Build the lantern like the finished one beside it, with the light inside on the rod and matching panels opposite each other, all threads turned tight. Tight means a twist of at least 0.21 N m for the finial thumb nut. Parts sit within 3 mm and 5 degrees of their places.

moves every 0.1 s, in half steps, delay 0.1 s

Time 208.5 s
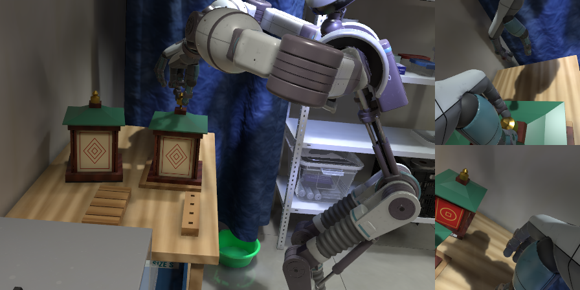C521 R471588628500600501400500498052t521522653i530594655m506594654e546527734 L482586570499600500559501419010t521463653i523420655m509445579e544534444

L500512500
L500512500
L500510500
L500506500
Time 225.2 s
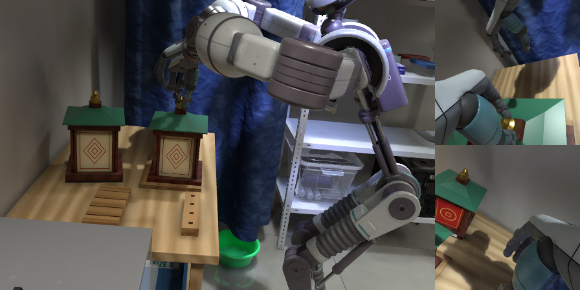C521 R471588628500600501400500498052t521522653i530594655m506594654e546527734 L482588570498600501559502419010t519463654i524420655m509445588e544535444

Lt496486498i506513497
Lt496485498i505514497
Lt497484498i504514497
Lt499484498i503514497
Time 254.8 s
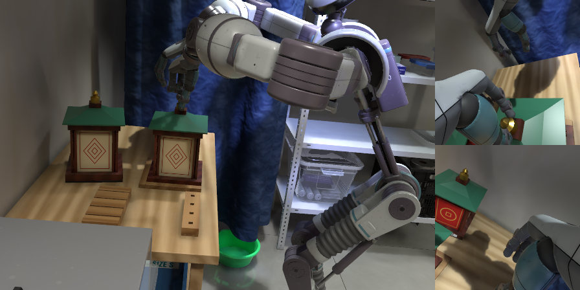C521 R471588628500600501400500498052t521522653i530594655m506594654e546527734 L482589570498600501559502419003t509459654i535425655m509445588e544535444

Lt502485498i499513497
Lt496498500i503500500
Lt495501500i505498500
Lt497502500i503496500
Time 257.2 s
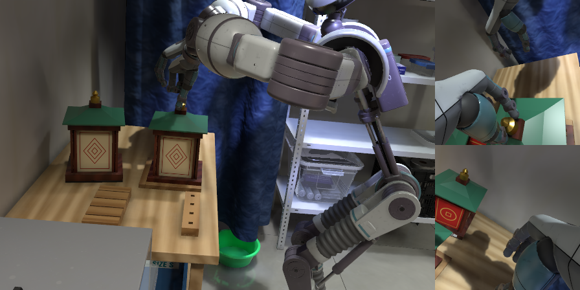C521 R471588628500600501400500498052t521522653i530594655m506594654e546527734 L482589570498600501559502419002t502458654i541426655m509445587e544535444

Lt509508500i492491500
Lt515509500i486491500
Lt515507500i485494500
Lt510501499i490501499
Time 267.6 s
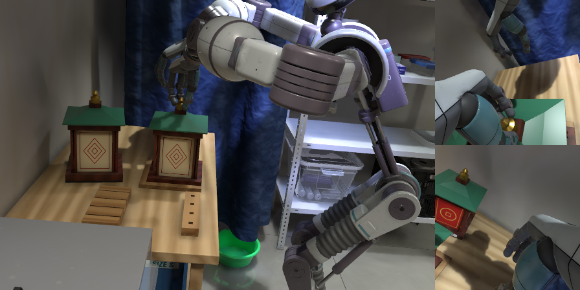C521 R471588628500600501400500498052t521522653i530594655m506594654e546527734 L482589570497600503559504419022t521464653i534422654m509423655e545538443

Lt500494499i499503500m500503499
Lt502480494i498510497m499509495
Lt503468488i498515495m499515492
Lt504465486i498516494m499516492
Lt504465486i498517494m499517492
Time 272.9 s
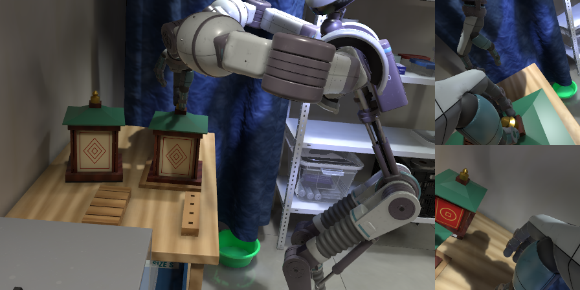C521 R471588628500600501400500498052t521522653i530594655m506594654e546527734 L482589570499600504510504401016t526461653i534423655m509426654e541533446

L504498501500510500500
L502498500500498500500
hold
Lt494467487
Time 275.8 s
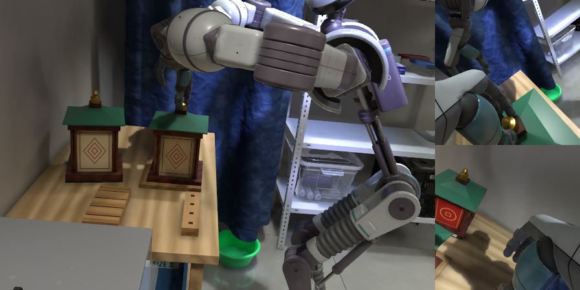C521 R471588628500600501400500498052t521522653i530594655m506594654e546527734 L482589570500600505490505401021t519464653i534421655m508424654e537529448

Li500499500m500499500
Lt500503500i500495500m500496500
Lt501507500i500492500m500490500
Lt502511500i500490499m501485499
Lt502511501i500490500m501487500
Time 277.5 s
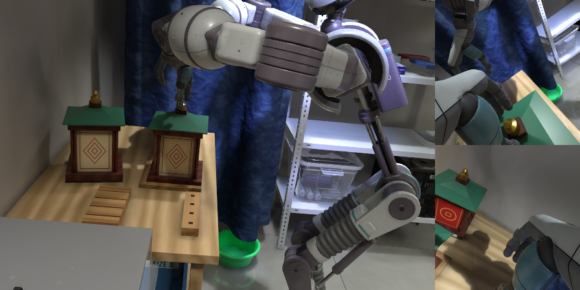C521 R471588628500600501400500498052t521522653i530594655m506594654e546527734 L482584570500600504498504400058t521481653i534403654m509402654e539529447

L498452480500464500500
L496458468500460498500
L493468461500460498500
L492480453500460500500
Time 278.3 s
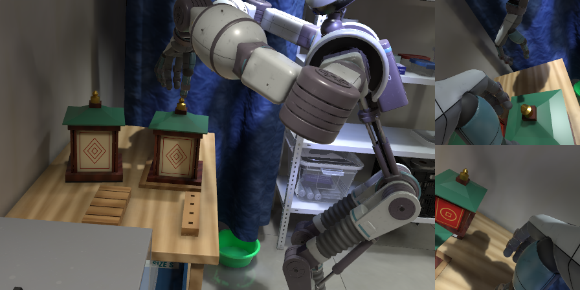C521 R471588628500600501400500498052t521522653i530594655m506594654e546527734 L480575553500600504551503414060t521482653i534402654m509401654e554552438

L493512448496460501500
L493514448496460501500
L493512448498460500500e528548497
L493512448498462498500e528542495
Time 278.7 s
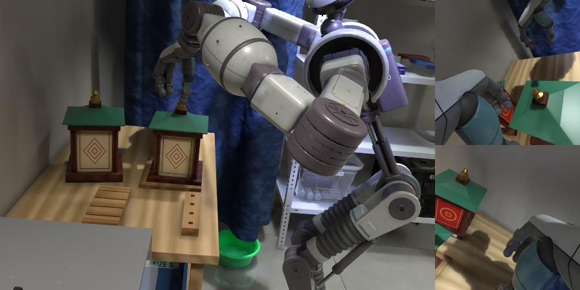C521 R471588628500600501400500498052t521522653i530594655m506594654e546527734 L478577543499600503574503432060t521482653i534402654m509401654e560565437

L493512448498462498500
L491512449496462499500
L491512449496460499500
L493514448496460499500
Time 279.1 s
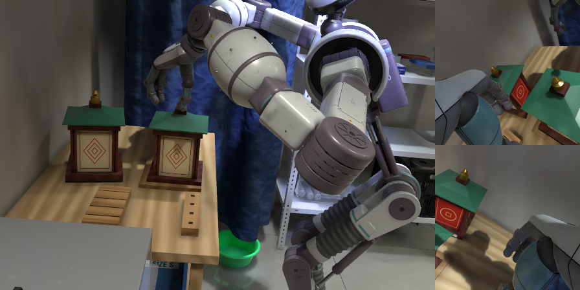C521 R471588628500600501400500498052t521522653i530594655m506594654e546527734 L476580530500600502591501459060t521482653i534402654m509401654e564573437

L493514448498460498500
L493512448498462500500
L491514449496462499500
L491518451496462499500
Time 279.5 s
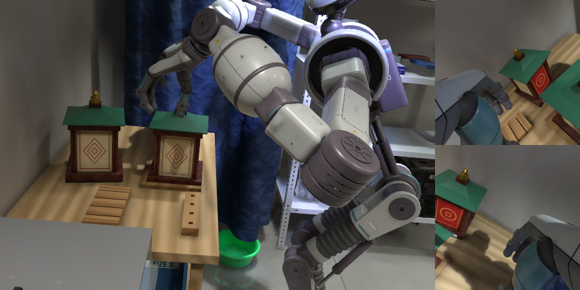C521 R471588628500600501400500498052t521522653i530594655m506594654e546527734 L475582521500600501598501482060t521482653i534402654m509401654e568579437

L492522455496466499500
L496524464496476499500
L498520476498486498500
L498512488498494500500
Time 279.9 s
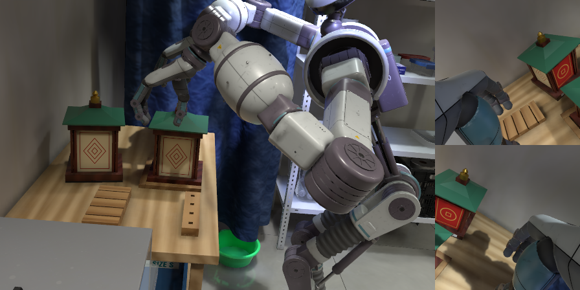C521 R471588628500600501400500498052t521522653i530594655m506594654e546527734 L474586513500600500600500501060t521482653i534402654m509401654e570582437

hold
hold
hold
hold
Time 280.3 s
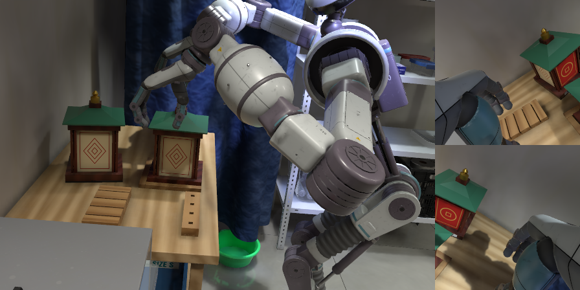C521 R471588628500600501400500498052t521522653i530594655m506594654e546527734 L473587513500600499600500502060t521482653i534402654m509401654e571582437

hold
hold
hold
hold
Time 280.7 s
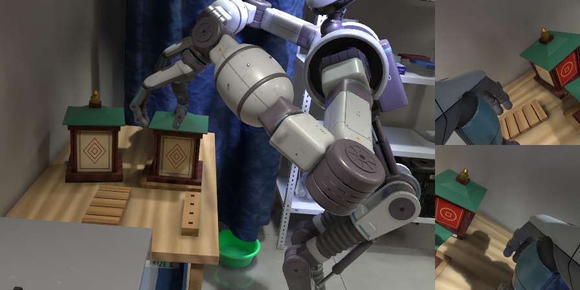C521 R471588628500600501400500498052t521522653i530594655m506594654e546527734 L473587513500600499600500502060t521482653i534402654m509401654e571582437

hold
hold
hold
hold
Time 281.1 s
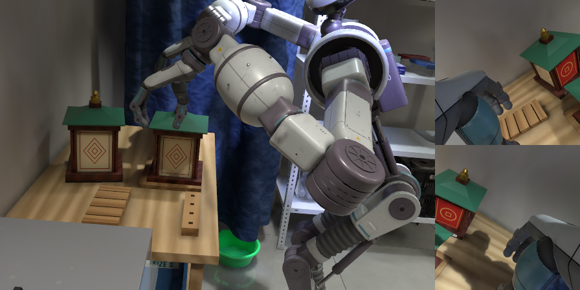C521 R471588628500600501400500498052t521522653i530594655m506594654e546527734 L473587513500600499600500502060t521482653i534402654m509401654e571582437

done
